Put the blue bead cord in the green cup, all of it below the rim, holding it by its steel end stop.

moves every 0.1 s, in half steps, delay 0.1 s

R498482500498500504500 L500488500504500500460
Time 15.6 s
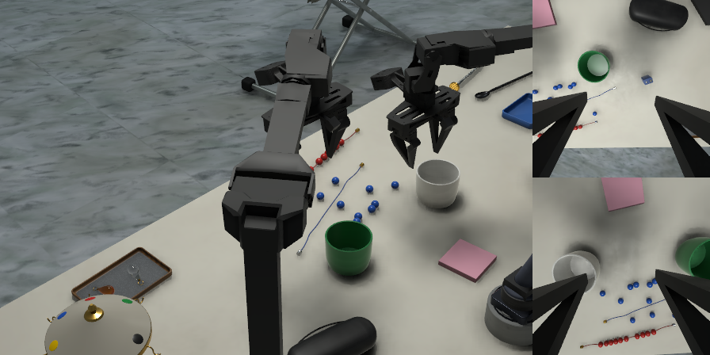C538 R560725548501600500422501437066 L510701514500600499422499438066

R508482502 L496490508506504500500
R524484505 L491494520506510500500
R553482511 L487506529510520500500
R579472518498500508500 L486520533512528501500
R597468523 L487536529516536501500
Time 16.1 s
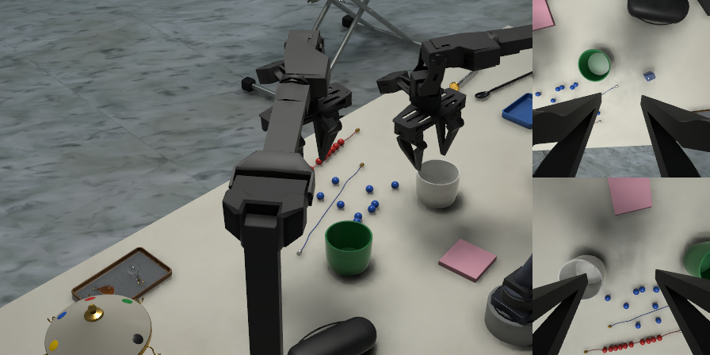C538 R565727549503600500422503437066 L509702516500600501417500444034

R605472523 L491554518514540501500
R607476523 L493562512516542501500
R607478523 L494560508518542501500
R607480523 L494556506520542501500
R609482523 L494556506520542501500
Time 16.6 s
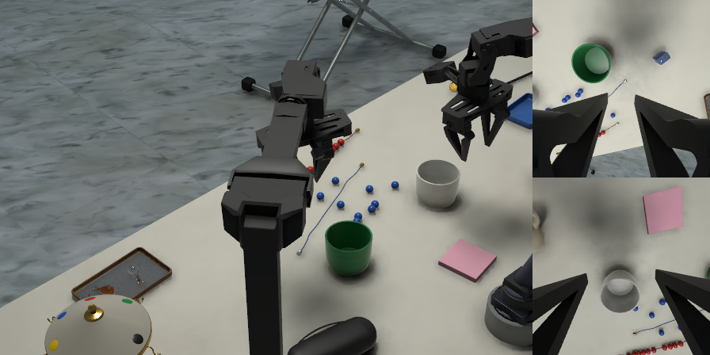C538 R586725553502600500422502437066 L508716520500600508404502471026

R599484519 L494556508520542501500
R583486516 L494556508520540501500
R557490509 L494556508520540501500
R532490504 L494558506520542501500
L491560514520542499500
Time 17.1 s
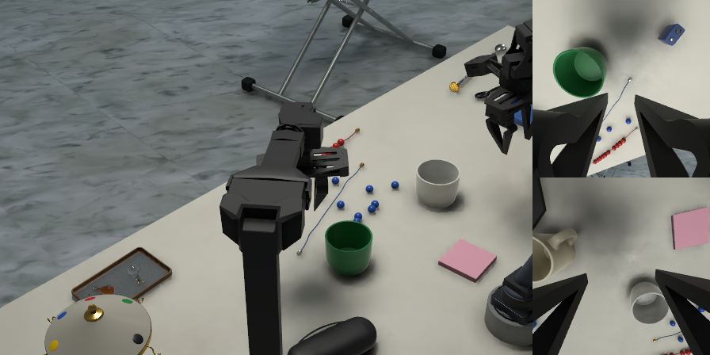C538 R604724556502600500422501437066 L507731521503599517400502503026

R504490500 L487562527518542499500
L484566537518540499500
L480574539514540501500
L482574537514534501500
L485574531510526500500
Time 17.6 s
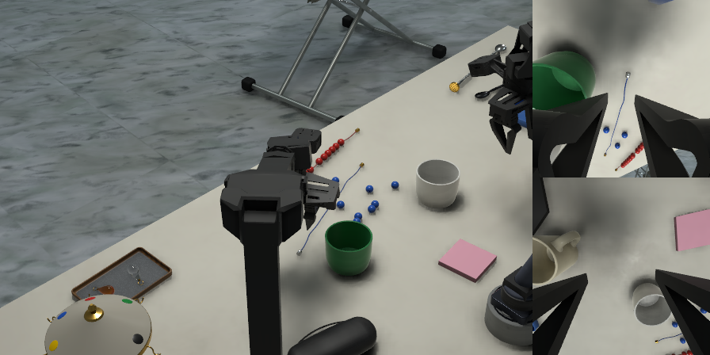C538 R605724556502600500422501437066 L505745527509596526406499534026

L491558522508516500500
L495534514
hold
hold
L498500502
